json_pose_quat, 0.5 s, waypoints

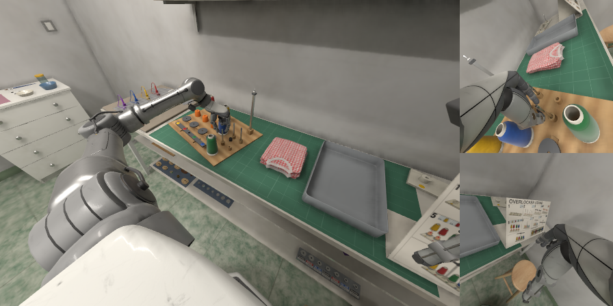R 349 -161 323, 0 0 -100, 54 -84 0, 104, tips 9 -10 133, 25 112 135, 7 113 135, -11 113 131. L 581 473 103, 3 -3 -100, -63 77 -4, 12, tips 15 -31 135, 16 -71 136, 6 -47 80, -11 -43 72. Base. Camera 118 53 553, 56 45 -70, 62 -78 0
{"right": {"position": [0.349, -0.161, 0.323], "rotation": [0.000, 0.960, 0.281, 0.001], "gripper": 0.104, "thumb": [0.009, -0.010, 0.133], "index": [0.025, 0.112, 0.135], "middle": [0.007, 0.113, 0.135], "ring": [-0.011, 0.113, 0.131]}, "left": {"position": [0.581, 0.473, 0.103], "rotation": [0.006, -0.336, 0.942, -0.020], "gripper": 0.012, "thumb": [0.015, -0.031, 0.135], "index": [0.016, -0.071, 0.136], "middle": [0.006, -0.047, 0.080], "ring": [-0.011, -0.043, 0.072]}, "base": [0.000, 0.000, 0.000]}

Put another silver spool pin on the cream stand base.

{"left": {"position": [0.581, 0.473, 0.093], "rotation": [0.007, -0.336, 0.942, -0.020], "gripper": 0.005, "thumb": [0.016, -0.037, 0.135], "index": [0.016, -0.066, 0.136]}}
